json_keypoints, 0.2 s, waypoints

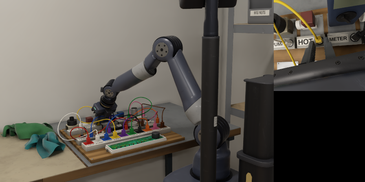R 624 179 61, 58 3 -82, 6 -100 0, 23. Base. Camera -724 911 547, 79 -57 -22, -59 -81 -3
{"arm": {"points": [555.1, 174.6, 158.6, 623.0, 200.2, 60.7, 625.6, 157.4, 60.7]}, "base": [0.0, 0.0, 0.000]}

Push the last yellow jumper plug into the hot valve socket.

{"arm": {"points": [538.5, 173.6, 187.0, 606.2, 199.1, 89.0, 608.8, 156.3, 89.0]}, "base": [0.0, -0.1, 0.000]}
